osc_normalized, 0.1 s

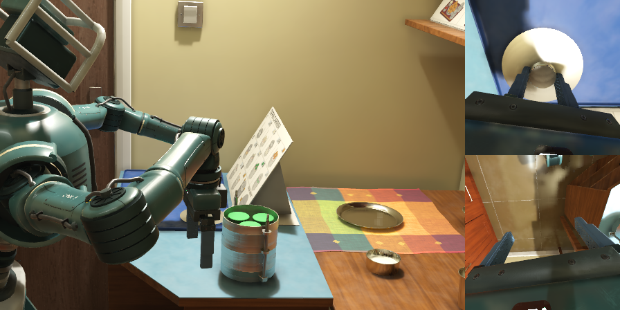R 332 -259 275, 1 1 -100, 0 100 1, 110. L 511 468 25, 0 1 -100, 39 92 0, 45. Base. Camera 91 -1306 797, 26 92 -31, 97 -26 5

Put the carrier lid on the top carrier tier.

[0.000, 0.000, 0.000, 0.000, 0.000, 0.000, -1.00, 0.000, -0.006, 0.038, 0.000, 0.000, 0.000, 0.37, 0.000, 0.000, 0.000]
